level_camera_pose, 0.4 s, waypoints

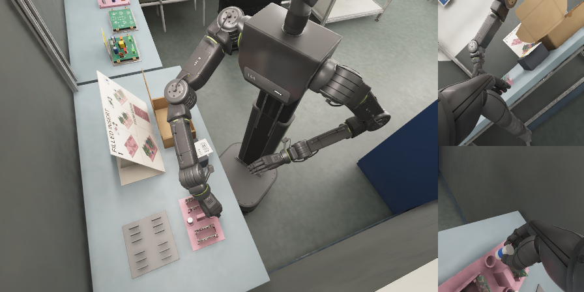R 36 881 240, 0 100 1, 69 1 -72, 11, tips 13 25 104, 20 50 105, 6 48 105, -9 36 47, -18 35 43. L 236 935 445, -45 88 -11, 84 47 28, 81, tips 13 10 103, 18 -89 104, 3 -90 105, -11 -90 102, -24 -88 86. Base. Camera 1839, 6 86 51, 100 -7 0
R509720310500600501569501428011t500500500i500500500m500500500r500500500l500500500 L559734361455588489584547528081t500500500i500500500m500500500r500500500l500500500 B500500500

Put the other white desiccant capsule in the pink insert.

R509729309500600500569500427000t500511497i499494498m500495498l501499500
